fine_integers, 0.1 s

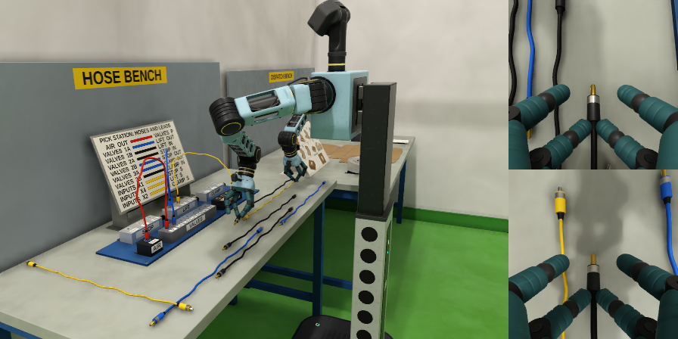R 306 -281 62, -2 -46 -89, -100 5 0, 40, tips 19 -28 131, 19 28 131, -19 10 132, -19 -9 131. L 330 266 63, 2 46 -89, 100 -4 0, 40, tips 19 29 131, 19 -28 131, -19 -9 131, -19 10 132. Base. Camera -316 1455 574, 42 -87 -25, -90 -43 -2
30628,-28112,6222,19068,-19948,4583,4034,1858,-2837,13108,1857,2816,13125,-1857,962,13156,-1857,-949,13145,33016,26597,6332,-20012,-19144,-4811,4041,1857,2854,13114,1857,-2807,13107,-1857,-880,13137,-1857,1026,13168,0,0,0

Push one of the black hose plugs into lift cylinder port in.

30679,-27455,8384,20645,-21574,2022,4041,1858,-2791,13105,1857,2824,13119,-1857,-638,12405,-1857,684,12392,33034,25975,8449,-21577,-20656,-2264,4039,1856,2858,13110,1857,-2763,13101,-1857,766,12350,-1857,-661,12375,-1,-9,-4
